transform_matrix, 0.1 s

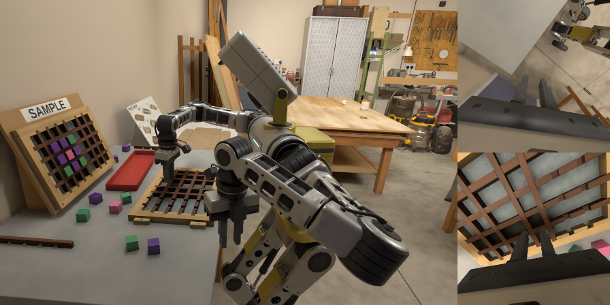R 404 -138 69, 1 0 -100, 41 91 0, 23. L 249 330 131, 0 -1 -100, -98 -22 0, 23. Base. Camera 349 851 536, -16 -92 -35, -99 16 3
right matrix: -0.910 0.415 0.007 0.404 0.415 0.910 -0.002 -0.138 -0.007 0.001 -1.000 0.069; gripper: 0.023
left matrix: 0.221 -0.975 -0.002 0.249 -0.975 -0.221 -0.006 0.330 0.006 0.004 -1.000 0.131; gripper: 0.023
base: 0.000 0.000 0.000

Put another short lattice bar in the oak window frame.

right matrix: -0.719 0.695 0.006 0.410 0.695 0.719 -0.004 -0.196 -0.007 0.001 -1.000 0.069
left matrix: 0.221 -0.975 -0.002 0.249 -0.975 -0.221 -0.006 0.329 0.005 0.004 -1.000 0.131
